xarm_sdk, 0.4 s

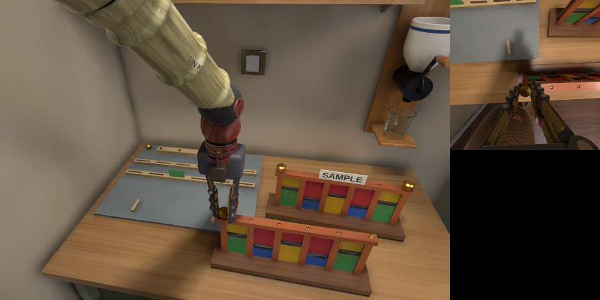R 456 83 999, 0 0 -100, 49 -87 0, 24. Base. Camera 119 -228 1490, 61 55 -57, 66 -75 -2
arm.set_servo_cartesian([455.5, 83.4, 999.2, 179.9, -0.2, 29.6])
arm.set_gripper_position(158)
base.move(0.0, 0.0, 0.0)

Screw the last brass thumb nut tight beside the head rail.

arm.set_servo_cartesian([455.7, 83.2, 998.7, 179.9, -0.1, 23.1])
arm.set_gripper_position(230)
base.move(0.0, -0.1, 0.0)
